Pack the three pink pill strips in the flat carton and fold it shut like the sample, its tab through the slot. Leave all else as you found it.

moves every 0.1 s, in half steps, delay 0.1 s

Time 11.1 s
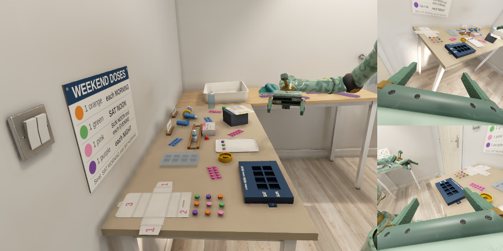C520 R590574472460529413409497541110e685560519 L588587334435539566571499570110e695556288

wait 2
R498498496
R494496490502498496500
R491492484502496494500
R487488480502494492500
R485488474504494490500
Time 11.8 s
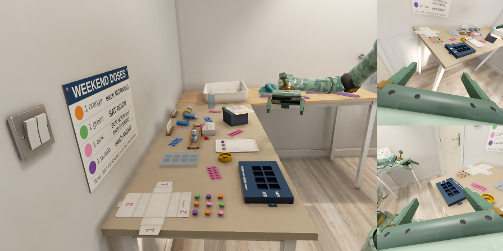C520 R589573469462531413408499539110e682559519 L587587334435539566571499570110e695556288

R483486473508494488500e460480513
R483484471507494484500e457474517
R483482473509494484500e452472516
R481482473513496482500e448468516
R481482477517500479500e449460518
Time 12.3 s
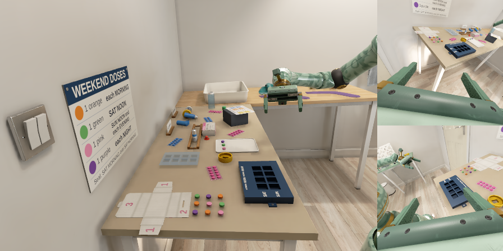C520 R584569462472542414407509534110e671554522 L587587334435539566571499570110e695556288

R481484483519502479500e451454518
R480484491521506479500e450448516
R480484501525510479500e455442518
R480484511527516481500e461438517
R479482521527522481500e467432517
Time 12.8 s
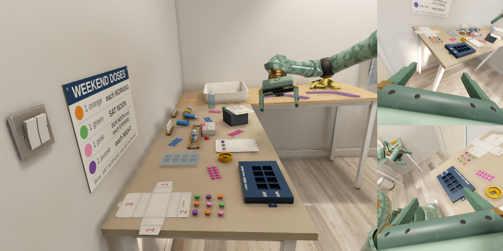C520 R578565459479564426412520542110e657541527 L587587334435539566571499570110e695556288

R479480531527526481500e473428517
R479480543528530485500e478428515
R480478553528536487500e488428514
R480474561526540489500e496430514
R482470567524542493500e502436512
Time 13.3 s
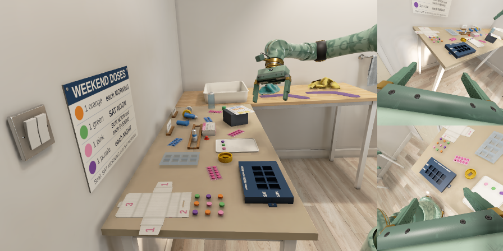C520 R573560470472583452431517570110e651523531 L587587334435539566571499570110e695556288

R484468573520544495500e506436510
R486466574518546497500e512440510
R490466574514546500500e518446509
R494466572512546502500e520450507
R498466570510544504500e524456507
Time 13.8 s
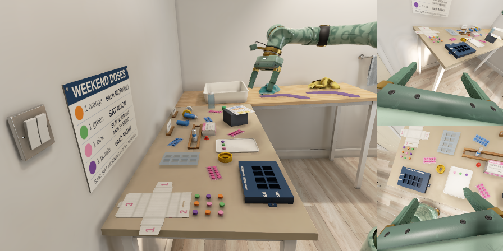C520 R569551490461590481467506594110e654506534 L587587334435539566571499570110e695556288

R500466566506540506500e524466507
R502470560504538506500e524474505 Le500500498
R504474554504534506500e522478503
R504476548502530506500e522480503
R505478540500526504500e516480501
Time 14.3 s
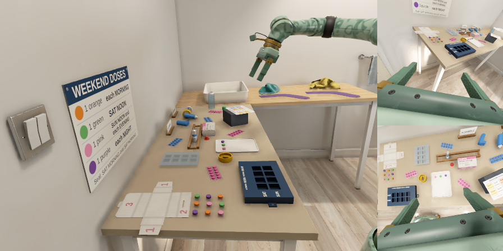C520 R569543506453588501502500600110e660497536 L587587334435539566571499570110e695556288

R505484532500520504500e512490502
R503488524502514504500e510494502
R503492516502510502500e504494500
hold
hold
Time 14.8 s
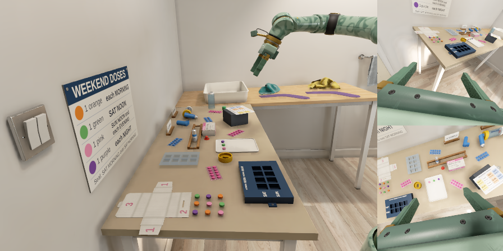C520 R570540513451587509517500599110e664494536 L587587334435539566571499570110e695556288

hold
hold
L500498504500502502500
L496496512498506506500
L493492522494510510500
L489490534493514516500
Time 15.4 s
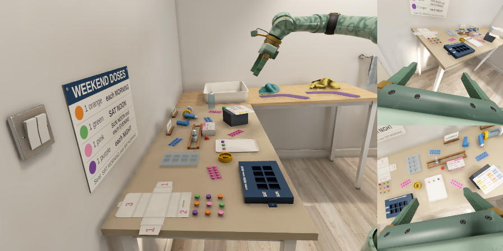C520 R570540513451587509517500599110e664494536 L587587336436538567573502568110e694556288

L485486545491518522500
L482482555489522526500
L480476565487528532500
L480470573485532539500
L483464579483534545500
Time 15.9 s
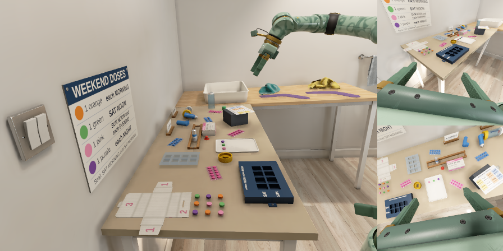C520 R570540513451587509517500599110e664494536 L582582350443530576582528551110e686562291

L483458589482536553500
L485452595480540559500e431530520
L489446600478542567500e419524519
L493440604478544573500e413518521
L502436606479546579500e409514525
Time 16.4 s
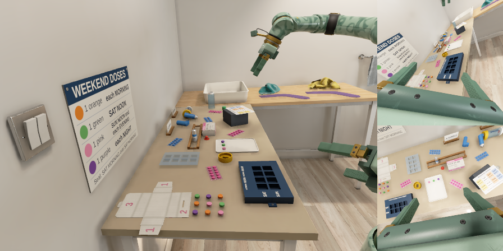C520 R570540513451587509517500599110e664494536 L578570376460519590564576513110e669571296

L509434604477548585500e403506527
L517434603477548593500e399498529
L525436599477550599500e395488530
L531440593477552603500e393478530
L537446585479552605500e393466530
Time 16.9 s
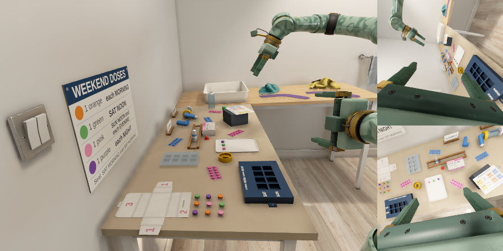C520 R570540513451587509517499599110e664494536 L583553403488518598483597481110e642571304

L543454579480554609500e397454529
L542464567480554609500e401444527
L542472557480558611500e403434527
L538482545480560611500e409426527
L531490533480560607500e419418525
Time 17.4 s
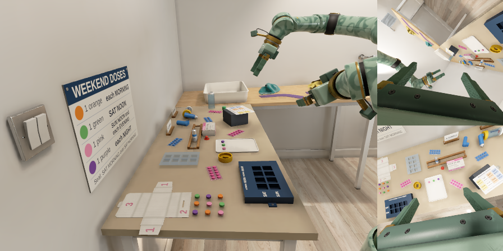C520 R570540513451587509517499599110e664494536 L593543422511538592404529500110e615559312

L525498523477560605500e427412522
L514504514477560601500e437408520
L504508504475560597500e447404518
L494510494473560591500e457402517
L486510486469558585500e464402515
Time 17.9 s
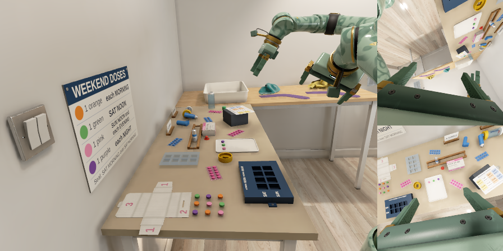C520 R570540513451587509517500599110e664494536 L597544426508568573433449554110e596535318

L477508481469556579500e472404513
L471504475468552571500e482408511
L465500471466550567500e488412510
L463496469466544559500e494420510
L463492469466540551500e498426508
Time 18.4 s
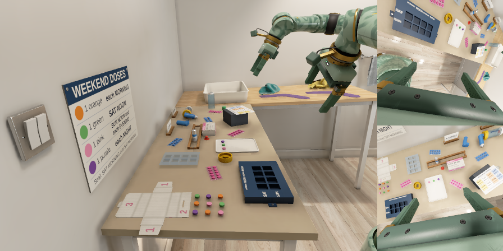C520 R570540513451587509517500599110e664494536 L589546420485585550508450586110e590510321

L463488469467536545500e502432506
L465488469469530539500e504442504
L467486471473526533500e508446504
L471486475477522527500e508452502
L479488479481516521500e506466502
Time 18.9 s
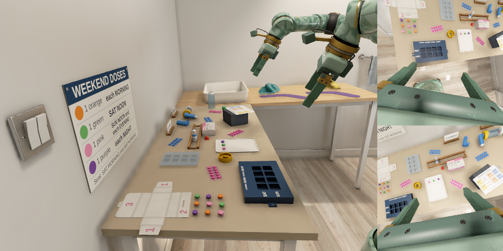C520 R570539513451587509517500599110e664494536 L579542412465588533547486587110e591493322

L485494484484510515500e504478504
L488490492490508510500e504480502
L496496494
R502498500
hold
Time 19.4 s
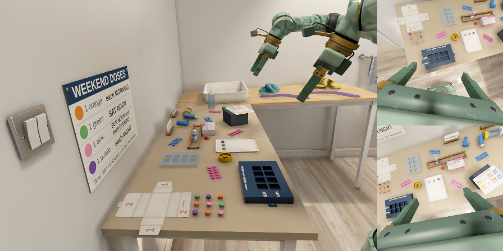C520 R570540513451587509517500599110e664494536 L576541409458587528555500584110e592487323

hold
hold
R500506500e500512502 L500506500
R500518500e498534504 L500518500e494520502
R500534500e496554504 L500532500e492534502
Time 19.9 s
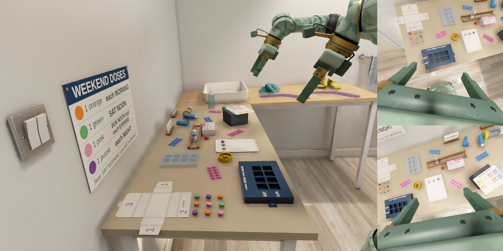C520 R570541513451587509517500599110e664495536 L576542409458587528555500584110e592488322

R498544500e494568506 L498544500e488544502
R498552500e494572506 L498554500e486550502
R500558500e494572506 L500558500e484552505
R502552498e496566506 L502552500e486550504
R502548500e496562504 L502546500e486546502
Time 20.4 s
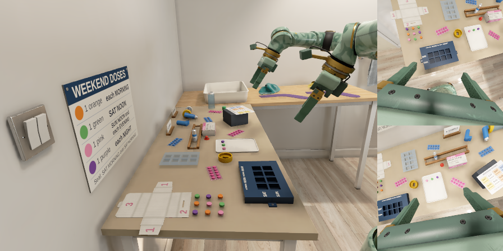C520 R569555513451587509517500599110e662513538 L576556409458587527555500584110e589500323

R500540500e494554504 L502540500e488540502
R500540498e494552504 L500540500e486540504
R502542498e494554504 L500542500e486542504
R502544500498500498500e496556504 L502544498e486540504
R502540500e496554504 L502540500e486538504
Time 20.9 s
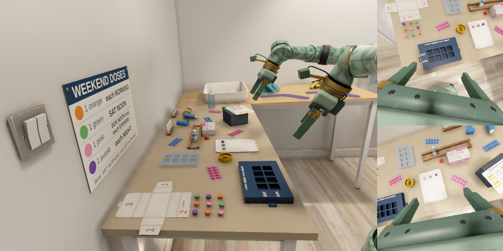C520 R570567513451587509517500599110e661528539 L576568409458587528555500584110e585512324

R500536500500500500500e496550504 L502536500e486534504
R502536500e496554504 L502536500e486534504
R502530500e496552504 L502530498e488530504
R502518500500500502500e496540502 L502518500e492516504
Re498522502 Le500502502
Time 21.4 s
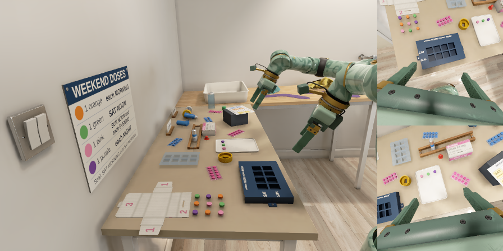C520 R570576513451587508517500599110e660542540 L576577409458587528555500584110e581521325

R504498500 L502498498
L502498498
hold
hold
hold
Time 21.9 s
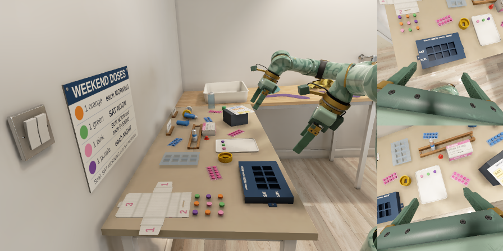C520 R570576513451587508517500599110e660545540 L576577409458587528555500584110e581521325

B502498499
B504496497
B506493495
B509491493
B512488491
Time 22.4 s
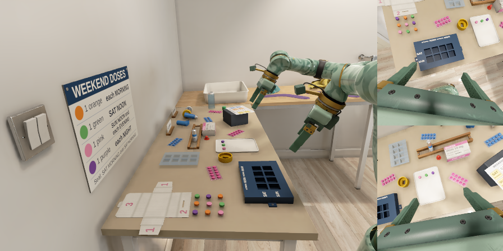C520 R570576517451587509518500598110e660545543 L575577413459587528556499583110e579521327

B514485489
B516483488
B517481487
B520479485
R500500500 B521477483
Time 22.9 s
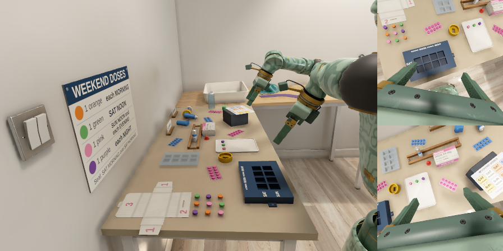C520 R568576532451587511522500598110e660545553 L568577428460587530559499581110e570521341

B523475482
B524474482
B525473480
B525473480
B526472480
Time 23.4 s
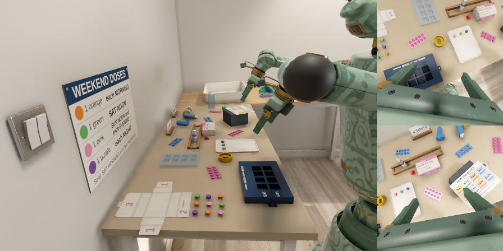C520 R567576556452587514529500596110e660545570 L560577452462587533565500576110e556521365

B526471480
B526471479
B526472480
B525473481
B525474481
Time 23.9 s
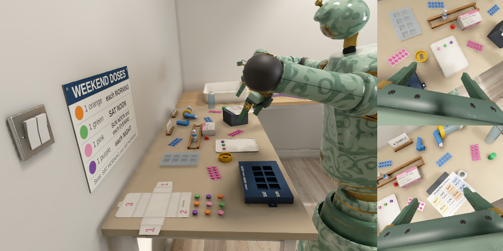C520 R568576582453587518536500593110e661545589 L553577479465587535570500571110e542521392

B524475481
B522476483
B520477484
B519480485
B517482487
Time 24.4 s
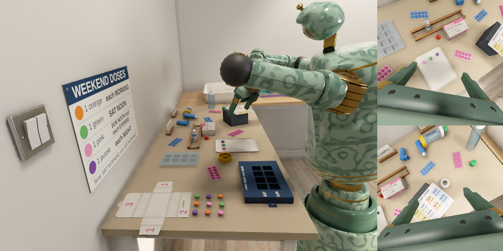C520 R570576604455587521542500591110e664545605 L549577502467587538575500566110e532521417

B515484489
B513486490
B511489491
B508492494
B505494496
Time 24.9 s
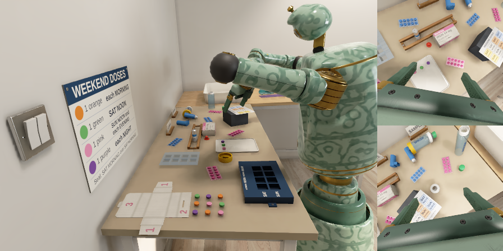C520 R572577617455587523546500589110e666545615 L547577516469587539577500563110e526521433

hold
hold
hold
hold
hold
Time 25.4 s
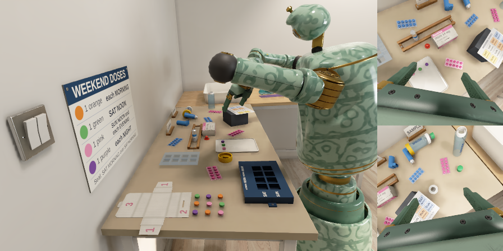C520 R573576618456587523546500589110e667545617 L547577518469587539578500563110e525521436

hold
hold
R484516514500500500494 L506516511
R467536531500500500484 L511534526
R451554547500502500500 L516548539
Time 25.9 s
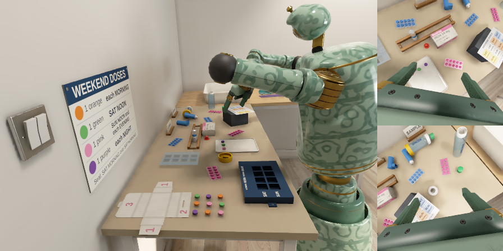C520 R570579621455587523546500589094e666546617 L547580519469587539578500563110e525522437

R442562557500502500491 L519556546
R436566559 L521562548
R436566559501502502490 L521562548
R437568561 L521562548501502502500
R438566558503502501495 L521560546
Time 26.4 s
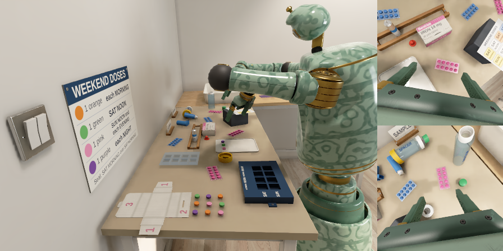C520 R554596636456587523547501588075e652553618 L552596532469587539578500563110e526531453

R447554549 L518550538
R462540537 L515538529
R480520520 L510520516
R494506506
hold
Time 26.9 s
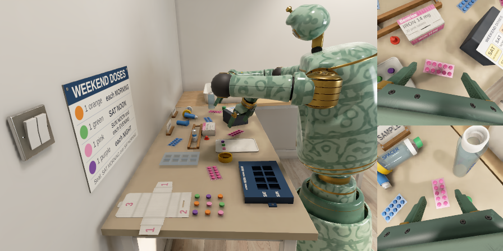C520 R543607646456587524547500588070e638559615 L556606540469587539578500562110e529540464

R502498499500500500500
hold
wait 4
R502496499
hold
hold
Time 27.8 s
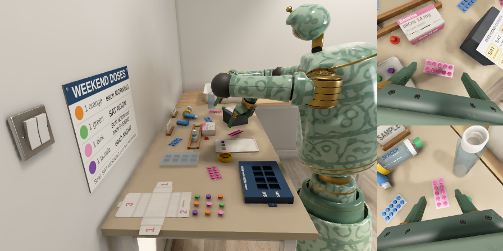C520 R544607646456587524548500588070e638559615 L556606540469587539578500562110e529540464

hold
R488522502500500500492 L496520506
R479542506500500500487 L491542512
R479550506 L490550514
R485542505 L493542511
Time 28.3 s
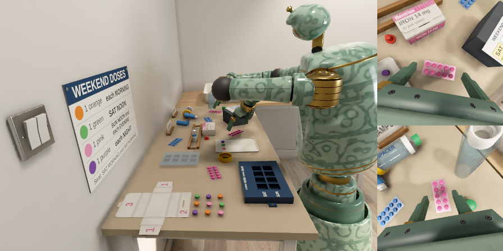C520 R541613647456587524547500588057e635561614 L554612542469587539578500562110e529544465

R494534502 L499534504
R498526501 L500526500
R500514500
R502504499 L500504500
L500502500
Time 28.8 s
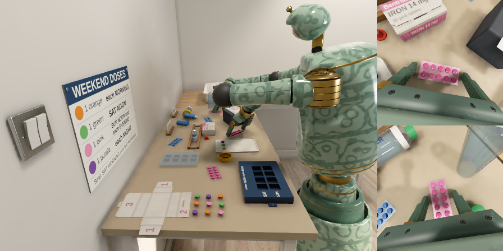C520 R539620647456587524548500588057e632565612 L554619543469586539578500562110e530550466

hold
R500500500500502500497 L500502500500500500497
hold
hold
R499500498500500500497 L500502500500500500497
hold
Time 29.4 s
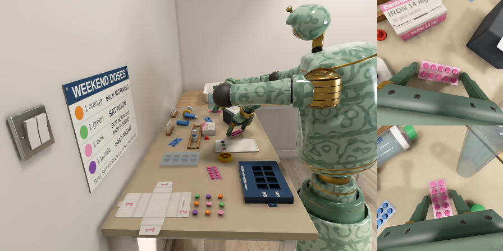C520 R539620647456586524548500588054e632565612 L554619543469586540578500562108e530550465

R500500500500500500497 L500502500500500500497
hold
R500500500500500500497 L500502500497500499497
hold
R500500500500500500497 L500502500500500500497
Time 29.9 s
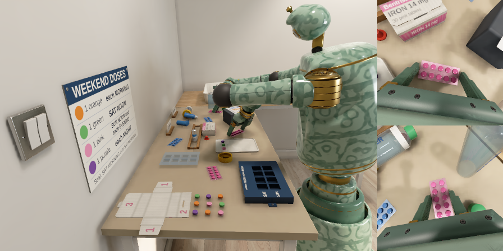C520 R539620647456586524548500588045e632565612 L554619543469587539578500562099e530550466

hold
L500502500500500500497
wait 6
R500502500
hold
hold
R509476495 L506474492
R517444488500496500500 L506446481
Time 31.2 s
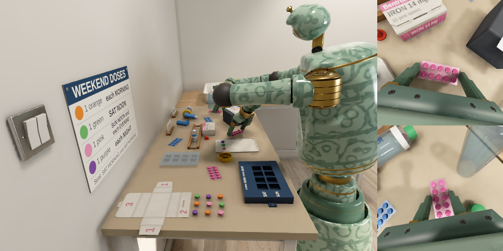C520 R539620647456586525548500588044e632565612 L554619543469587539578500562097e530550466

R520414472500488500500 L490426465500496500500
R518400455500478500500 L468426452500490500500
R511396443500470500500 L446430443500486500500
R508394433497464499500 L433430437500486500500
R510400422499460498500 L426436431498484501500
